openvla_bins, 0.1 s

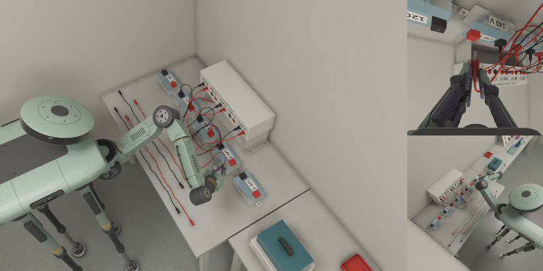R 87 145 1714, 41 -40 82, -89 -36 27, 10. Base. Camera 1669, 0 -57 -82

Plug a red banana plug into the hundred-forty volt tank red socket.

135 117 137 142 146 135 0 128 128 128
